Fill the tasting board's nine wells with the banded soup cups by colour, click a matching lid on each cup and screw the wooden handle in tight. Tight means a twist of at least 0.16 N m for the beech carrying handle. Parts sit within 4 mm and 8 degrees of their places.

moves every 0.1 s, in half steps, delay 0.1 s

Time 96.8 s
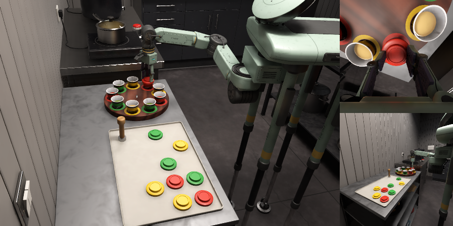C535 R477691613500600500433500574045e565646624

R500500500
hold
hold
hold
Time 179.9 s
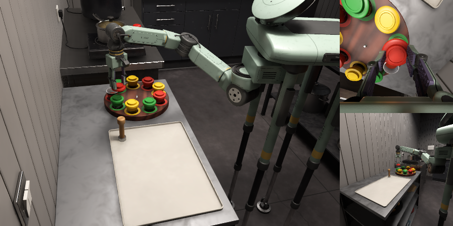C535 R443674565501600499427500432045e524637597

R454546571501492501500
R466558554501492501500
R479552528501494501500
R493536507501496501500
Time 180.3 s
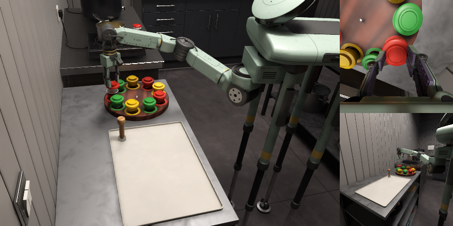C535 R434683581501600499431500427045e520642595

R499518499
hold
hold
hold
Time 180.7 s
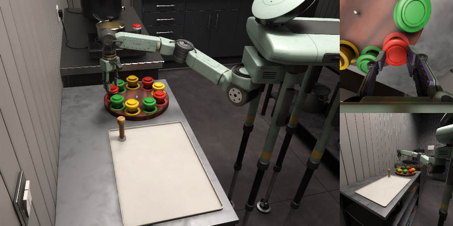C535 R433688582500600500433500426045e520645596

R500502500
R500508500
R500512500
R500510500
R500510500
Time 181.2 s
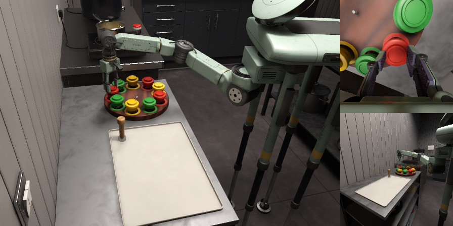C535 R433690582500600500433500426045e520645597

R500512500
R500512500
R500514500
R500518500500500500500
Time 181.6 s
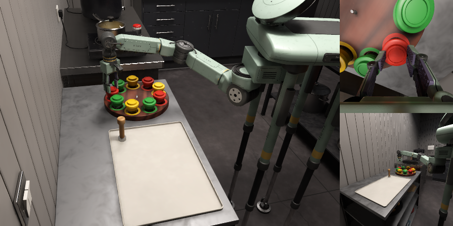C535 R433691582500600500432500426045e520646597

R500524500
R500528500
R500530500
R500536500
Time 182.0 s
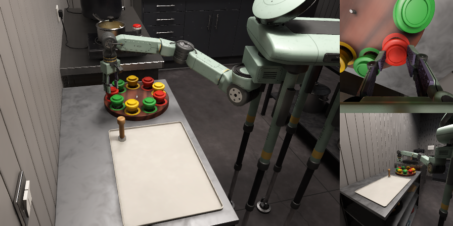C535 R433691582499600500432499426045e521646597

R501540501
R499504501
hold
hold
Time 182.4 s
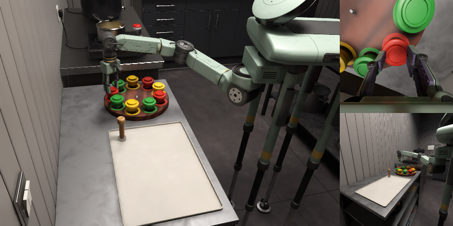C535 R432691582500600500432500426045e521646597

hold
R500504500500500500500
hold
R500502500
